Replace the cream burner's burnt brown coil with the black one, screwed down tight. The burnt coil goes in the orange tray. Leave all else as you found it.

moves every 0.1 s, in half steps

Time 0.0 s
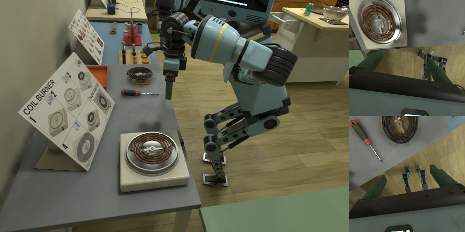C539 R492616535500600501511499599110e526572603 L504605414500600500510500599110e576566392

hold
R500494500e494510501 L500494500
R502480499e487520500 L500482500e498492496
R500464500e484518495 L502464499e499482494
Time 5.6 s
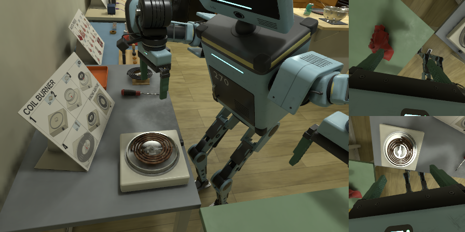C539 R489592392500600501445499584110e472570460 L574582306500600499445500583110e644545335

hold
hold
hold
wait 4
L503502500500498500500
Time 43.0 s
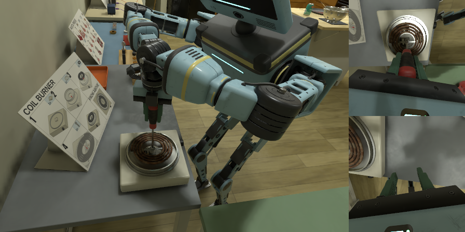C539 R485634436500600500443500582050e459573508 L490615381500600499600500506029e555567340

L500504500500380500500e504486501
L500504500500378500500
L500504500500378500500
L500504500500384500500
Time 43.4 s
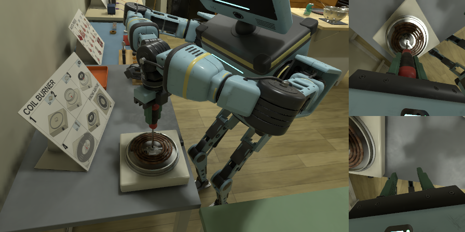C539 R485634436500600500443500582050e459573508 L491615381500600499558500582029e555564340

L499504499500388500500
L499504499500386500500e504488501
L499504499500382500500
L501504501499380501500e504480504
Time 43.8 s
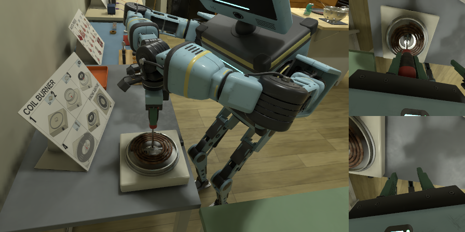C539 R485634436500600500443500582050e459573508 L490614381500600500477500597029e556562341

L503504500499378501500
L500504497500378500500e503480506
L500504497500380500500
L499506499499380499500e502478510
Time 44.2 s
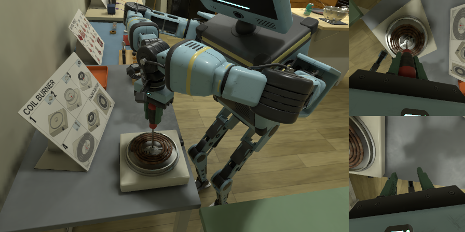C539 R485634436500600500443500582050e459572508 L491614381500600501409500542029e557558342

L499504499499384499500
L499498499499426499500
L501488501497482500500
L503486500499540501500
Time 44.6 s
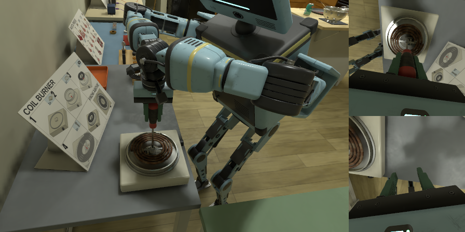C539 R485634436500600500443500582050e459573508 L490614381500600500400500491029e557554343

L500492500500584500500e498510496
L499500499501608499500e494520495
L500500500500616500500
L500500500500618500500e497518494
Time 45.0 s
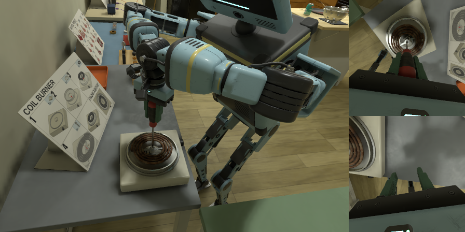C539 R485634436500600500443500582050e459572508 L491613381500600500419500559029e557558341

L500498500500620500500
L500498500500622500500
L500500500500620500500e497512497
L500500500500616500500e500500500
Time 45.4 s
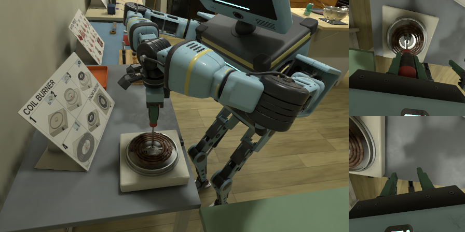C539 R485634436500600500443500582050e459573508 L491613380500600500495500600029e556562340

L500500500500614500500
L500500500500614500500e496512499
L500500500500616500500
L500498500500620500500
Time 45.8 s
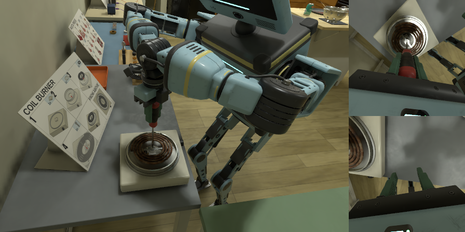C539 R485634436500600500443500582050e459573508 L491613380500600500572500569029e556564340

L500500500500622500500e494512500
L500500500500620500500
L499500501500620500500
L499500499500620500500e496514499
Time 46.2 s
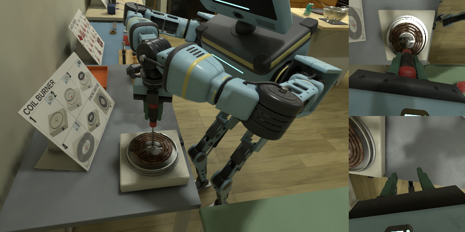C539 R485634436500600500443500582050e459573508 L491613380500600500599500487029e555568340

L499500501500622500500
L499500501500622500500e499512499
L501500501500620500500
L500500500500618500500e499510499
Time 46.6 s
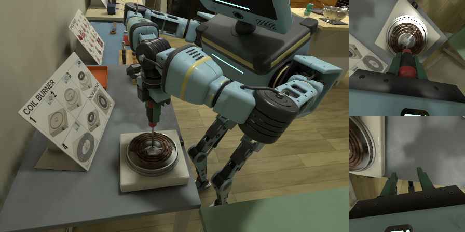C539 R485634436500600500443500582050e459573508 L490613381500600499551499414029e554570340

L500500500500616500500
L500498500500586500500
L501498499501540501500
hold
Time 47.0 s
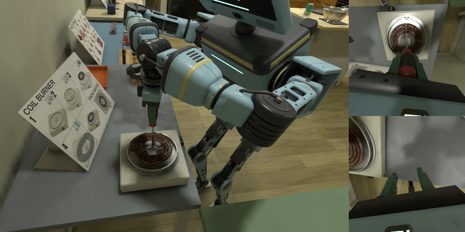C539 R485634436500600500443500582050e459573508 L490613380500600500493500400029e554572339

hold
L500502500
L501510501
L499516504499492499500e497500503
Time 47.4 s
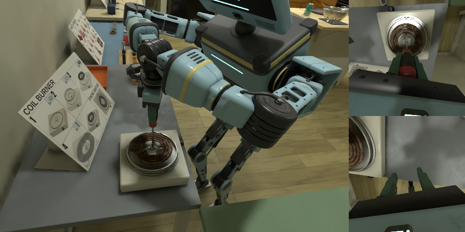C539 R485634436500600500443500582050e459573508 L491613380500600500493500400029e554573339

L497512503499452499500e501494501
L500506500500406500500e504492498
L501504499501384501500
L500504500500380500500e503490500
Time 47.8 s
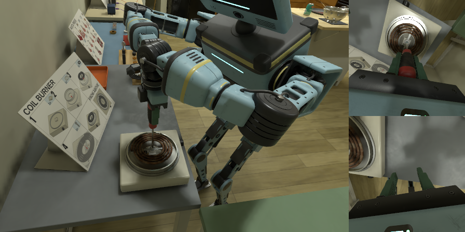C539 R485634436500600500443500582050e459573508 L491614381499600499548500412029e554571339

L499504499501378499500
L499504499501378499500
L500504500500378500500e503488500
L500504500500378500500
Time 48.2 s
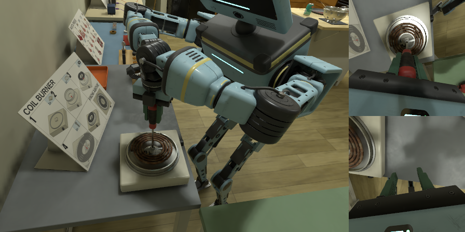C539 R485634436500600500443500582050e459573508 L490614380500600500599500483029e555569339

L500504500500378500500e506482503
L500504500500378500500
L500504500500378500500
L500504500500378500500e504486501
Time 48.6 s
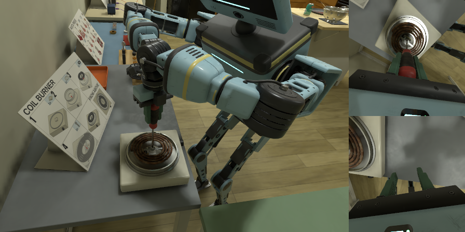C539 R485634436500600500443500582050e459572508 L491614381500600500575500567029e555566340

L500504500500378500500
L500504500500380500500
L500504500500380500500e503486503
L500504500500378500500
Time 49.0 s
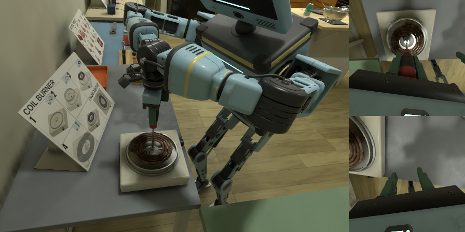C539 R485634436500600500443500582050e459573508 L491614381500600500495500600029e556562340

L501504499500378500500e502478507
L501504499500378500500
L497504500499378499500e503478508
L499504499499380499500
